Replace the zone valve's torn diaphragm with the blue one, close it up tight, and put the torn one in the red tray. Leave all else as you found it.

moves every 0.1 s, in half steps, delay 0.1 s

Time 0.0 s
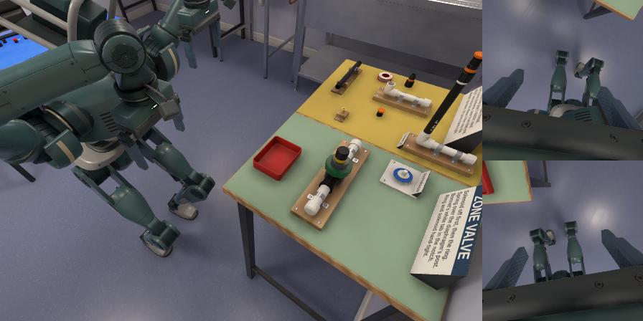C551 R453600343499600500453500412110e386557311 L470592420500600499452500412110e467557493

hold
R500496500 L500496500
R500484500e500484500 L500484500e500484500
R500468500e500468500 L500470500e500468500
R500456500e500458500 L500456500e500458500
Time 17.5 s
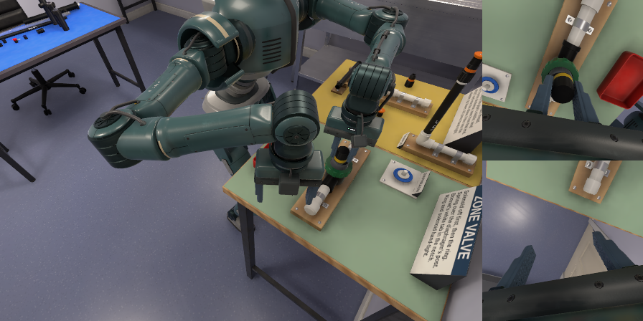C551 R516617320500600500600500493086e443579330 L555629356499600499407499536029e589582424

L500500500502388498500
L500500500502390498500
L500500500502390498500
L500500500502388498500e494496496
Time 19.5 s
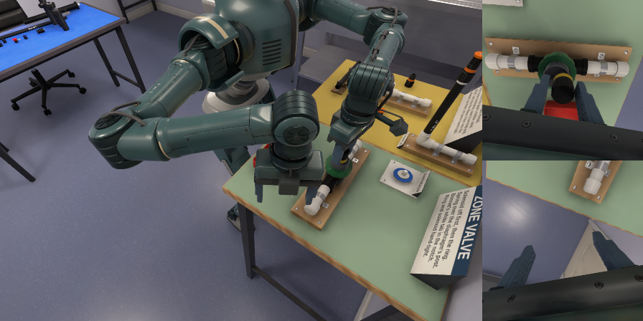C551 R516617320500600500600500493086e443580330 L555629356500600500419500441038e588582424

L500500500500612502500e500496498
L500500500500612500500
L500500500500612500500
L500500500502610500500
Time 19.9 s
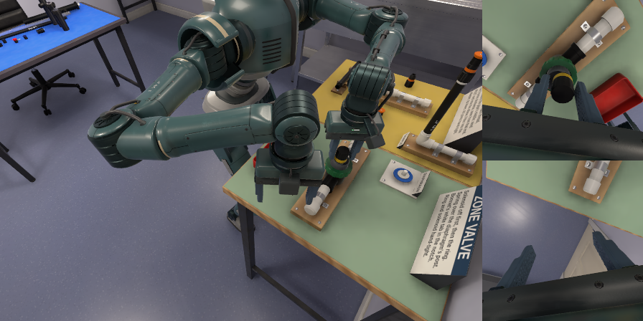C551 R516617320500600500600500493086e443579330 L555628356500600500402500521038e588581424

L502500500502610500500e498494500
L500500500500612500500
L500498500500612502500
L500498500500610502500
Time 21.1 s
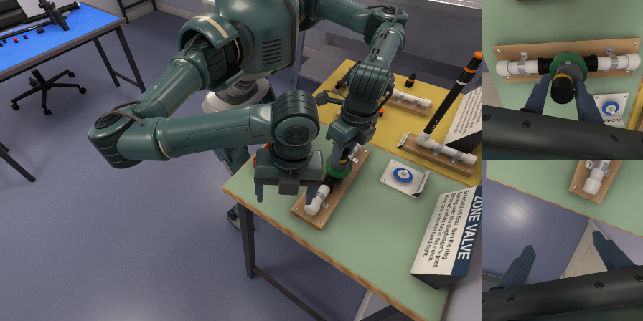C551 R516617320500600500600500493086e443579330 L555629356500600500585500553038e588581424

L500498500500512500500
L500500500
L500500500500500500462
hold
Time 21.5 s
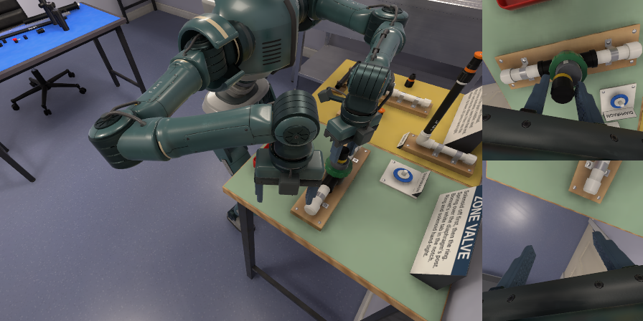C551 R516617320500600500600500493086e443579330 L555628356500600500590500544037e588581424

hold
hold
L500500500500492500500
L500500500500452500500
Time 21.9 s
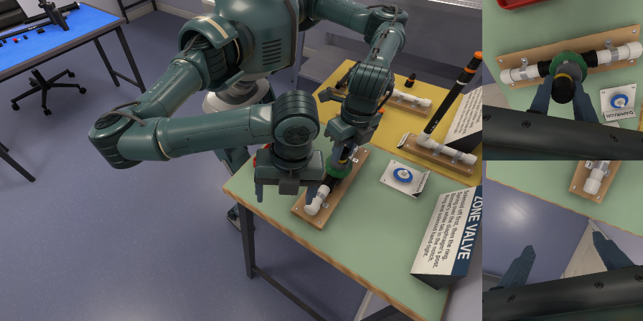C551 R516617320500600500600500493086e443579330 L555628356500600500589500545029e588581424

L500500500500412500500
L500500500500394500500e500500500
L500500500500390500500
L502500500500388498500
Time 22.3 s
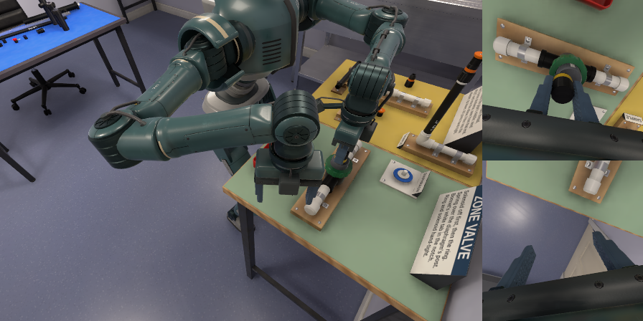C551 R516617320500600500600500493086e443579330 L555628356500600500545500589029e588581424

L502500500500388498500e498496498
L502500500500388498500
L502500500500388498500
L502500500500388498500e498498498
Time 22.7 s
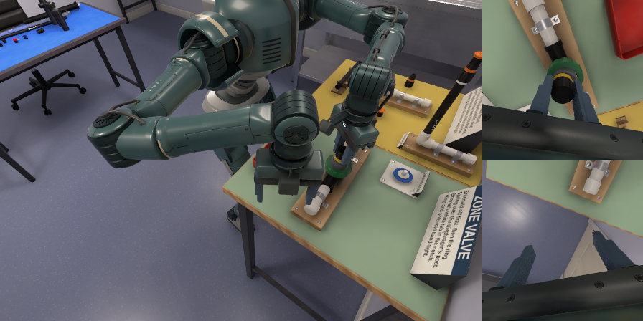C551 R516617320500600500600500493086e443579330 L555628356499600500464500593029e588581424

L502500500500390498500
L502500500500390498500
L502500500500388498500
L502500502500388498500e500496500
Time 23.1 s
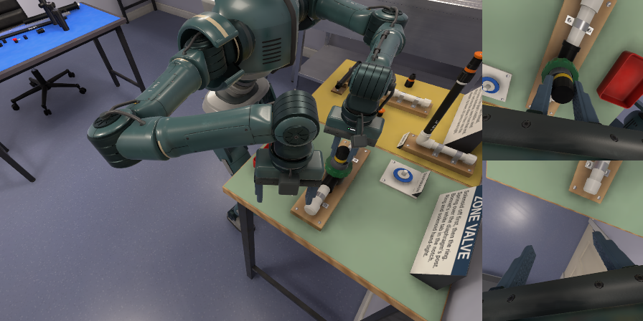C551 R516617320500600500600500493086e443579330 L555628356499600500407499537029e588582424

L502500502500388498500
L500500502502388498500
L500500502502390498500
L500500502502390498500e498498500
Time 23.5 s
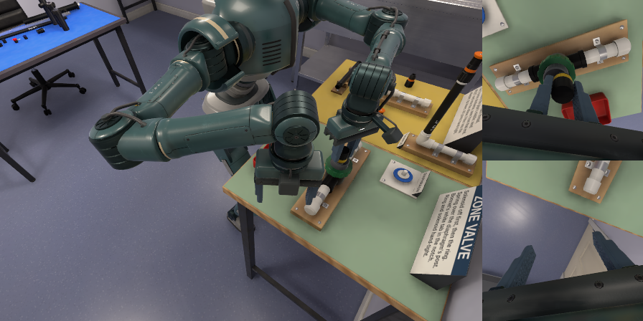C551 R516617320500600500600500493086e444580330 L555628356499600499410499455029e588582424

L500500502502388498500
L500500502502388498500
L500500500502392498500e496498498
Re500500500 L500500500502412498500
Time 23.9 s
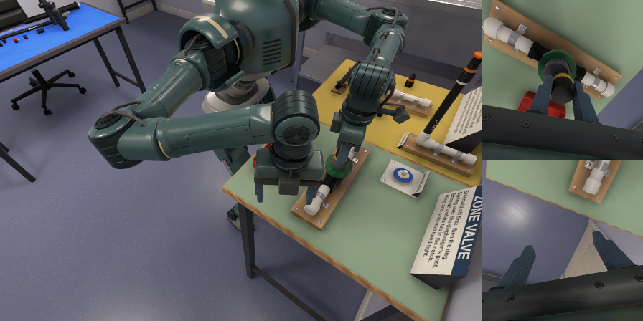C551 R516617320500600500600500493086e443579330 L555628356500600499472499404029e588582424

L500500500500436498510e500496502
L500500500502466500509
L500500500502488500500
hold
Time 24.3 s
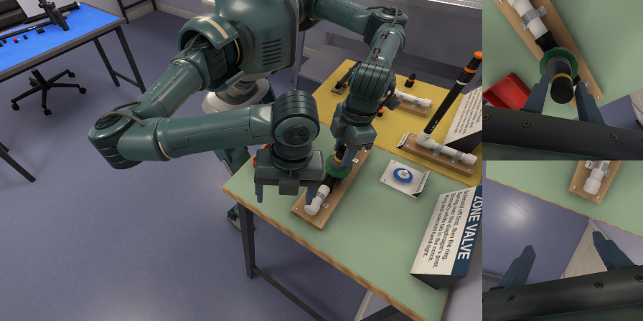C551 R516617320500600500600500493086e443580330 L555628356499600500511500401038e588582424

hold
hold
L500500500500548500500
L500500500500594500500
L500500500500610500500
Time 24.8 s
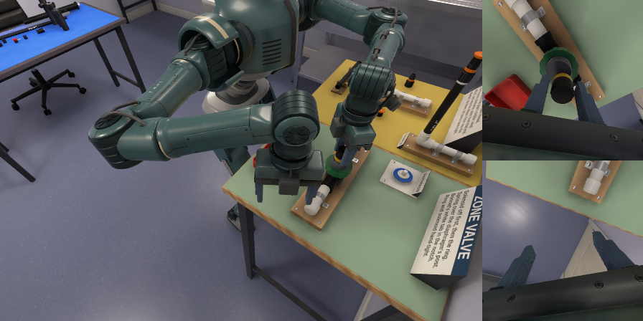C551 R516617320500600500600500493086e443579330 L555628356500600500498500400038e588582424

L500500500500610500500e502492502
L500500500500610502500
L500500500500610500500
L500500500500612500500
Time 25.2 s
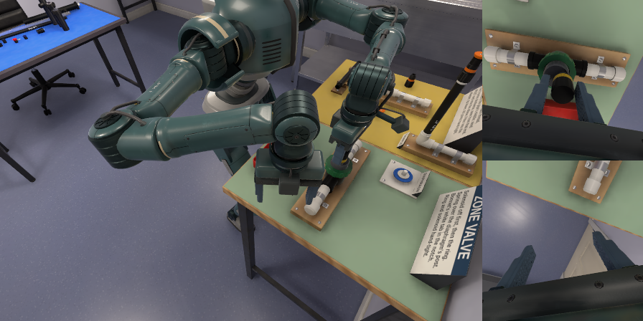C551 R516617320500600500600500493086e443579330 L555628356500600500426500433038e588581424

L500500500502612500500
L500500500502612500500e498498500
L500500500500610500500
L500500500500610500500
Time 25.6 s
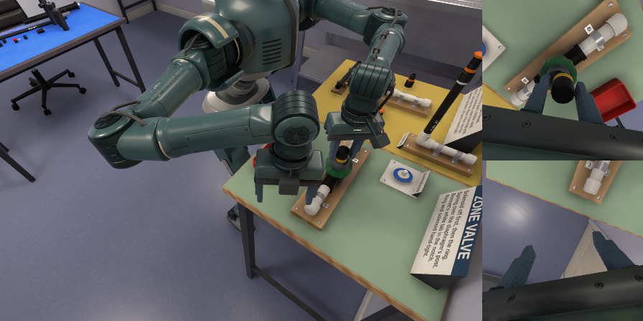C551 R516617320500600500600500493086e443580330 L555628356500600500401500510038e588581424

L500500500502612502500e498494498
L500500500502612502500
L500500500500610500500
L500502500500610500500
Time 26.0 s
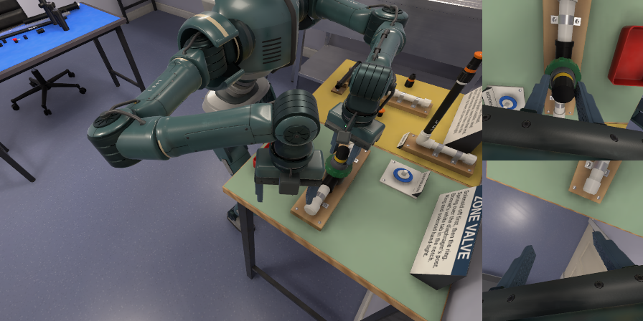C551 R516616320500600500600500493086e443579330 L555628356500600500441499580038e588581424

L500500500500612500500
L500500500500612500500e500492500
L500500500500610500500
L500498500500610502500
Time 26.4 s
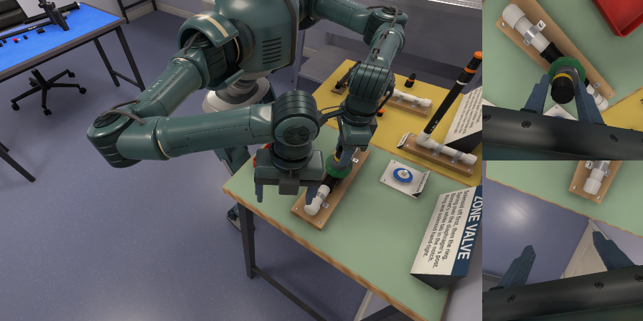C551 R516617320500600500600500493086e443579330 L555628356500600500519500598038e588581424

L500498500500608502500
L500500500500588500500
L500500500500564500500
L500500500500536500500
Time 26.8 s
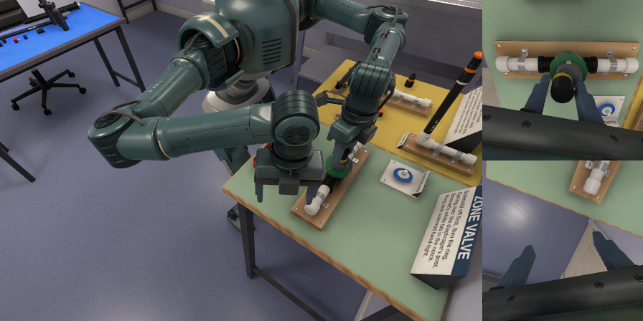C551 R516617320500600500600500493086e443579330 L555628356500600500581500558038e588581424

hold
hold
L500500500500498500462
hold
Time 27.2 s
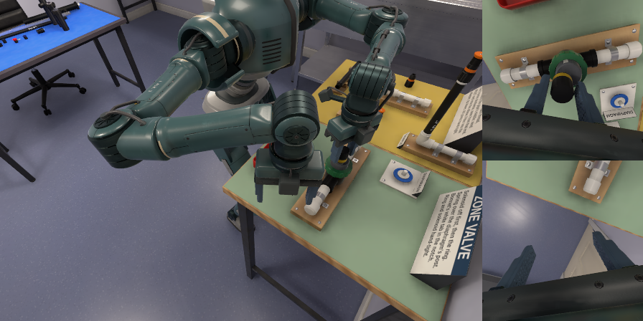C551 R516617320500600500600500493086e443579330 L555628356500600500590500544038e588581424

hold
hold
L500500500500492500500
L500500500500454500500e498494498
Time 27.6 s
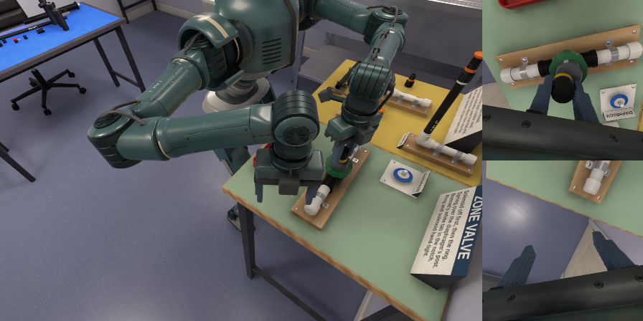C551 R516617320500600500600500493086e443579330 L555628356500600500589500545029e588581424

L500500500500414500500
L500500500500394500500
L500500500500390500500
L500498500500388498500e500496502
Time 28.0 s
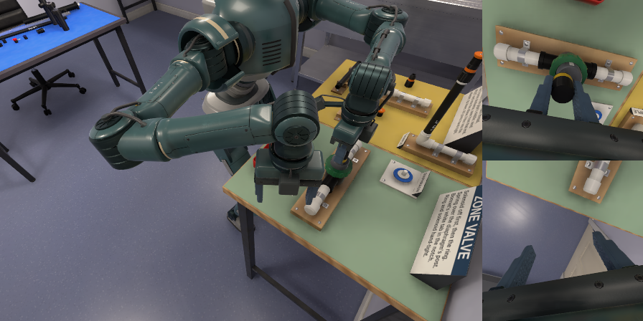C551 R516617320500600500600500493086e444580330 L555628356500600500554500584029e588581424

L500498500500388498500
L500498500500388498500
L500498500500388498500e500496502
L500498500500390498500
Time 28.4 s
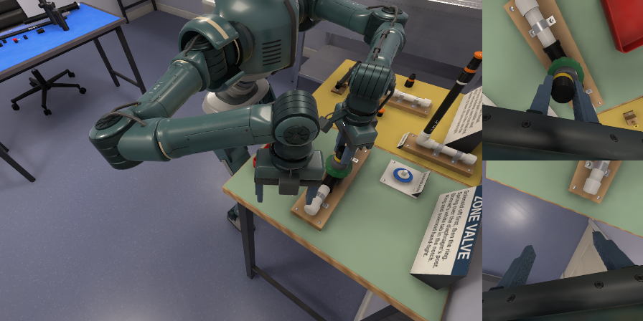C551 R516617320500600500600500493086e444580330 L555628356500600500474500597029e588581424

L500498500500390498500
L500498500500388498500
L500496500500388498500e498496498
L500496500500388498500
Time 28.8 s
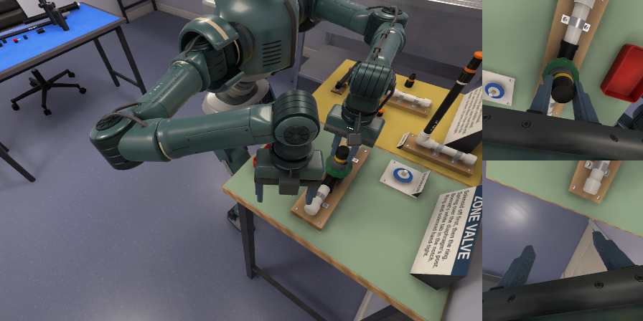C551 R516617320500600500600500493086e444580330 L555628356499600500411499546029e588581424

L500496500500388498500
L500496500500390498500e498496500
L500496500500390498500
L500496500502388498500
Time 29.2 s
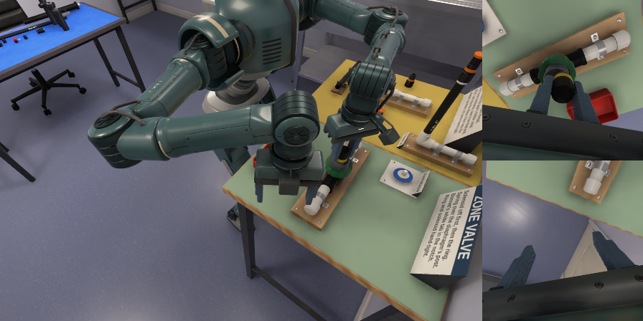C551 R516617320500600500600500493086e443580330 L555628356499600499406499465029e588581424

L500496500500388498500
L500494500500388498500e496492496
L500494500502392498500
L500494500500412498500
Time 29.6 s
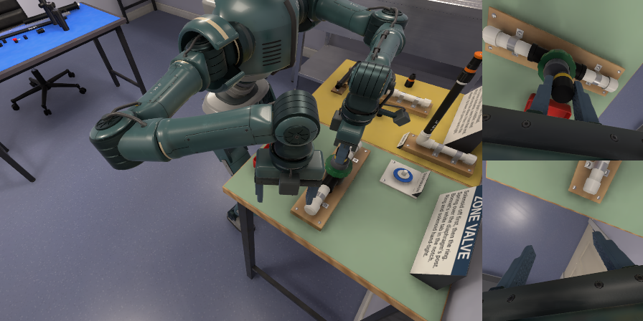C551 R516617320500600500600500493086e444580330 L555628356500600500462499407029e588582424

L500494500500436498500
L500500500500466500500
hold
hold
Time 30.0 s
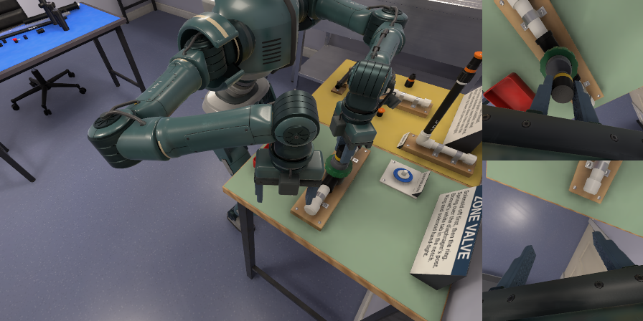C551 R516617320500600500600500493086e443579330 L555627356500600500511500401029e588581424

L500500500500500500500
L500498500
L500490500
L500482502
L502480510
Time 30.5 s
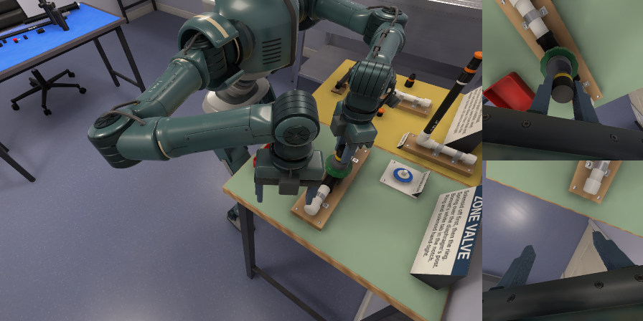C551 R516617320500600500600500493086e443579330 L555626356500600500512500401029e588581424

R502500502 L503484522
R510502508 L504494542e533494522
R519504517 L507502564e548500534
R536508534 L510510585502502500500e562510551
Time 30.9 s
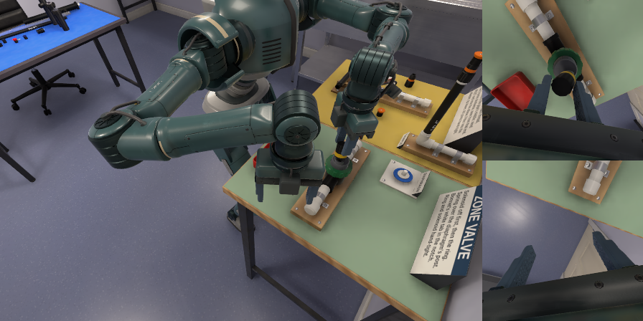C551 R516617321500600500600500493086e444579330 L555623361500600499511499401032e592579426

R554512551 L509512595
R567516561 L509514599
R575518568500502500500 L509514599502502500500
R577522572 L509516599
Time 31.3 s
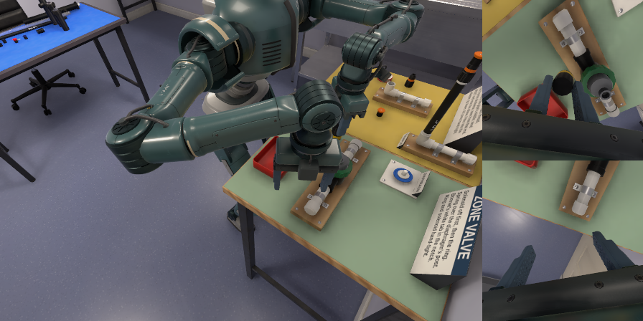C551 R527619330500600500600500493086e454580327 L557625380500600499510499401030e605582438

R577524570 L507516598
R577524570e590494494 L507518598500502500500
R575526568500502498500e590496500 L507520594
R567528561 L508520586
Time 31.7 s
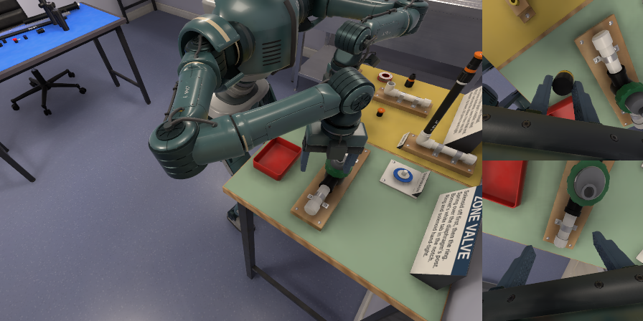C551 R544624346499600500600501492086e473579324 L559629401501600499509499400030e615585452

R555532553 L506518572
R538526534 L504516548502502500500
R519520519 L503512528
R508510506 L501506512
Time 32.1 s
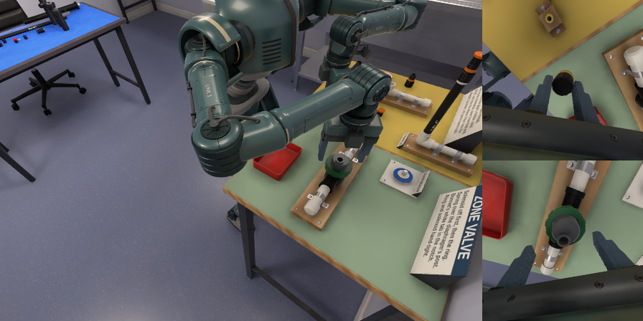C551 R556631357500600500600500491086e488581325 L561633417501600499508499400030e620588463

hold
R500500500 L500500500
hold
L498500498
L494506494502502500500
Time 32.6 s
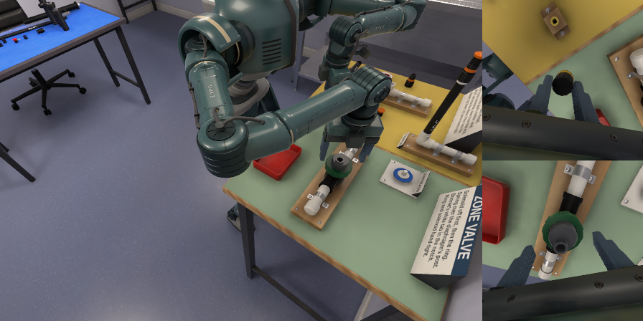C551 R557632358500600500600500491086e489582326 L561634418501600500508500400030e620589464

L491514488506504498500
L487524477508506494500
L481530471508508492500
L480530469510510495500
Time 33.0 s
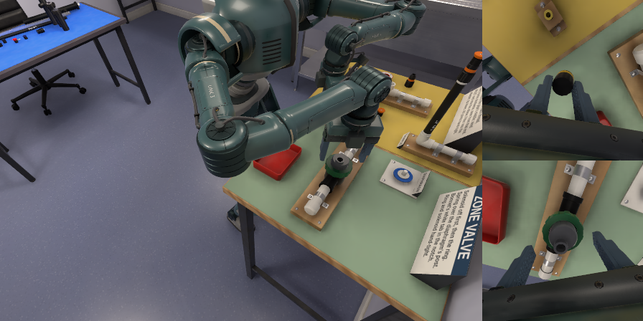C551 R557632358500600500600500491086e489582326 L559638415503600505504504400030e618590459

L480530469510510495500
L480532469510510493500
L480532469510510493500e467494448
L483524475508508496500e474482461
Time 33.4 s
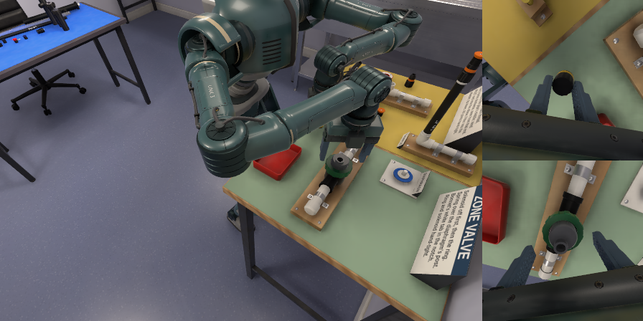C551 R557632358500600500600500491086e489582326 L554645408509599513497513401030e611592447

L489516483504504498500e483482475
R500500500 L494508492502502498500
hold
hold
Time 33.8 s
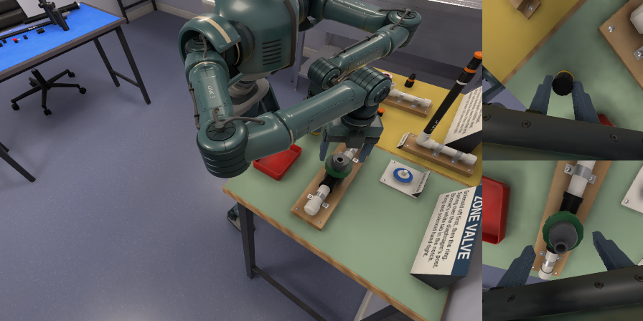C551 R557632358500600500600500491086e489582326 L552648405511598516494516402030e607589440

hold
L500502500
L500504500
L500506500
L500508500
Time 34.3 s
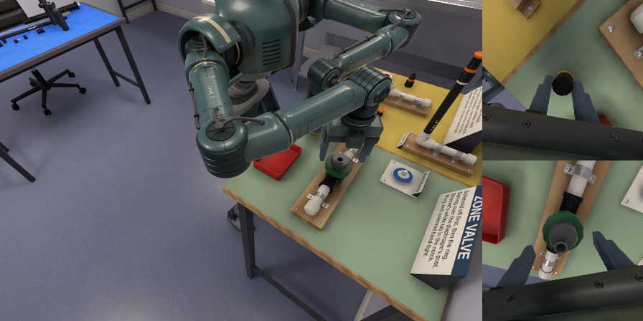C551 R557632358500600500600500491086e489582326 L552648405511598516494516402030e607590440

L500508500
L500506500
L500504500
hold
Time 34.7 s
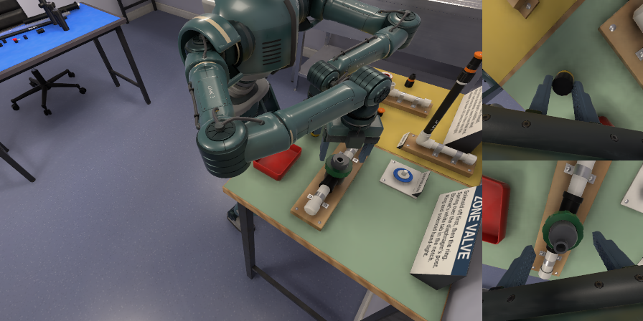C551 R557632358500600500600500491086e489582326 L552650405511598516494516402030e607590440

L500502500
L500504500
L500504500
L500500500
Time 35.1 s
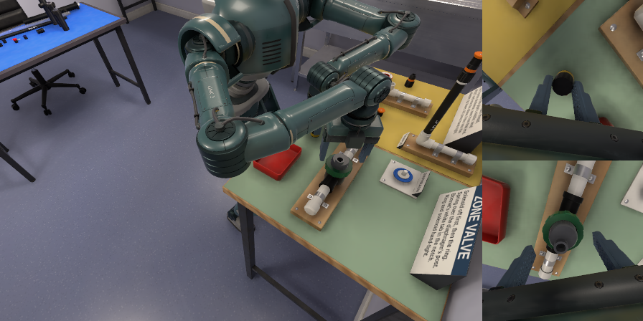C551 R557632358500600500600500491086e489582326 L552650405511598516494516402030e607591440

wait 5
L500500500500500500516
hold
hold
hold
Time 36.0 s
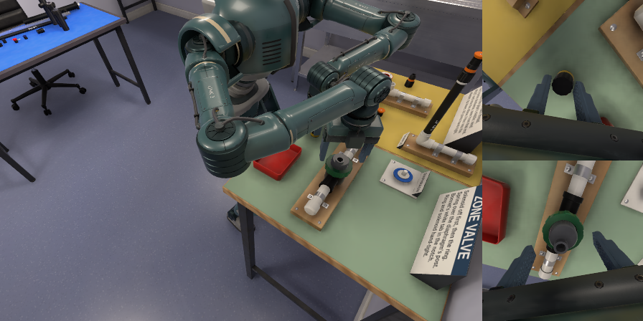C551 R557632358500600500600500491086e489582326 L552650405511598516494516402039e607591440

hold
L500500500496500504500
L500500500490500507500
L500502500483500511500
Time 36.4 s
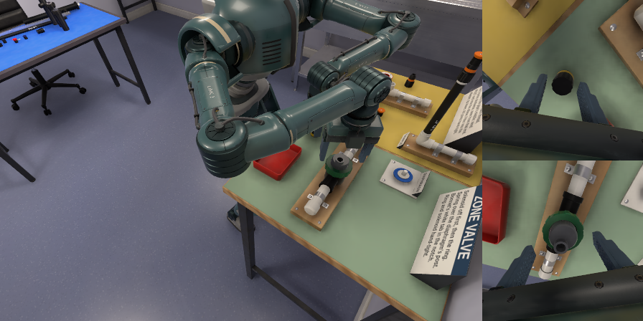C551 R557632358500600500600500491086e489582326 L552650405510598514494515401046e607591441

L500502498481500513500
L500502500485500511500
L500500500490500509500
hold
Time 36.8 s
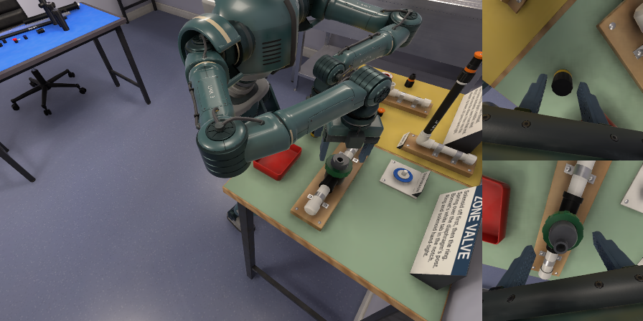C551 R557632358500600500600500491086e489582326 L552651405502600503493503400046e612593448

hold
L500502500
L500510500
L500518500498500500500
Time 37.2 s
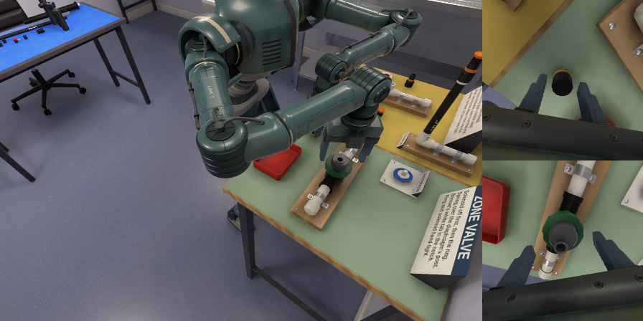C551 R557632358500600500600500491086e489582326 L552651405500600500493500400046e613593450

L500520500
L502518500
L500512500
hold
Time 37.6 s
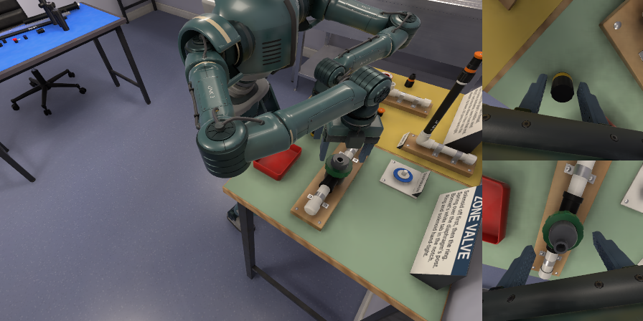C551 R557632358500600500600500491086e489582326 L552655405500600500493500400046e613596450

hold
L500498500500500500460
L500498500500500500460
L500500500500500500460
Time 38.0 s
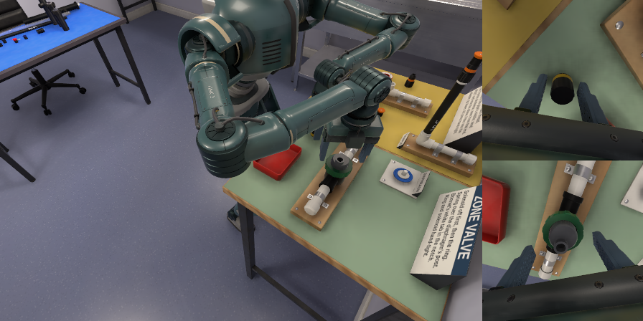C551 R557632358500600500600500491086e489582326 L552655405500600500493500400044e613596450

L500500500500500500465
hold
hold
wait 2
L500492500
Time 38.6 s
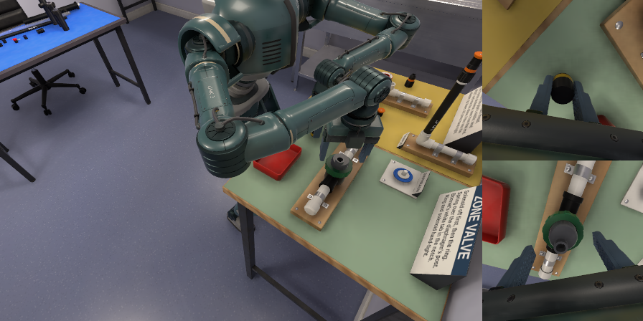C551 R557632358500600500600500491086e489582326 L552655405500600500493500400029e613596450

L502480500
L508464508
L511450519
L520440533
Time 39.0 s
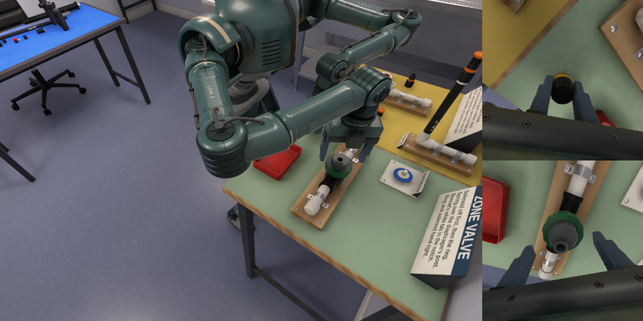C551 R557632358500600500600500491086e489582326 L553649406500600499493499400029e613594451

L530438546
L532446548
L526456541
L517470529
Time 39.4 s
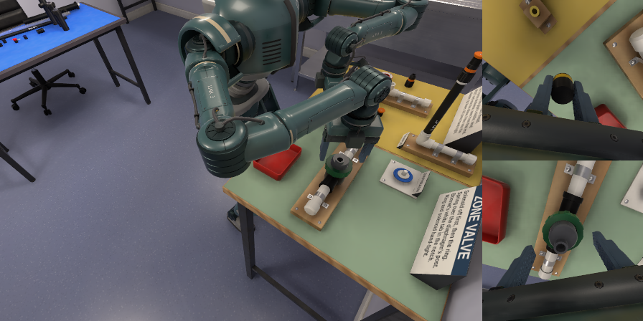C551 R557632358500600500600500491086e489582326 L559637415500600499493499400029e619587460

L511482517
hold
L502498502
hold
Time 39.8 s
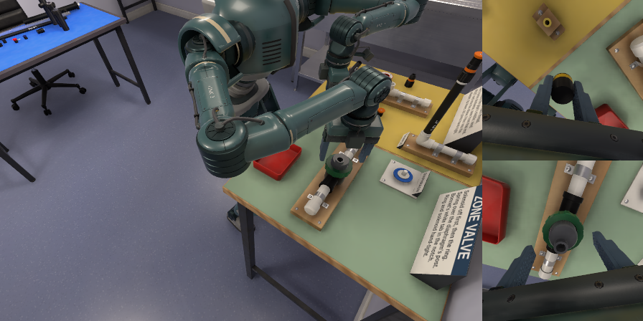C551 R557632358500600500600500491086e489582326 L561634418500600500493500400029e620585465

hold
R502512504
R504524508
R502536508
R500544504
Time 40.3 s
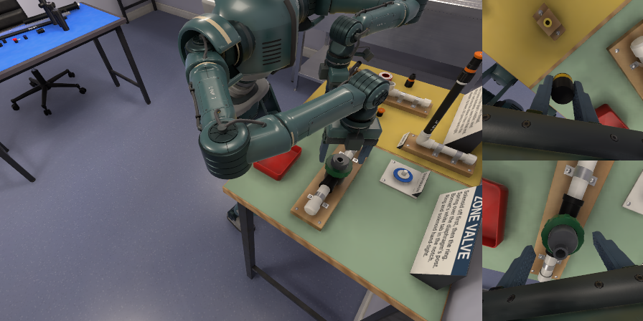C551 R557635359500600500600500491086e489583326 L561634418500600500493500400029e620585465

R500538500500502500500
R500524500
R500510500
R500504500
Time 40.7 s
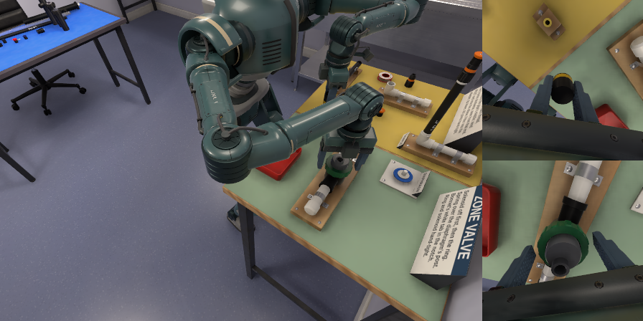C551 R557642359500600500600500490086e490587326 L561634418500600500493500400029e620585465

hold
R500500500500500500460
R500500500500500500460
R500500500500500500460
